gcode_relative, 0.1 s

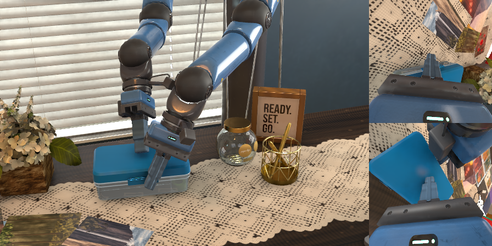R 731 104 854, 50 36 -79, 81 14 57, 0. L 798 170 821, 46 -22 -86, 43 -79 44, 0. Camera 1433 624 1331, -78 -45 -43, -49 87 -2

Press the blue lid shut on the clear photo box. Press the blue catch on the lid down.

T1 G91 G1 X0.0 Y-0.1 Z0.0 A0.0 B0.0 C0.0 S1.3
T2 G91 G1 X0.0 Y-0.1 Z0.0
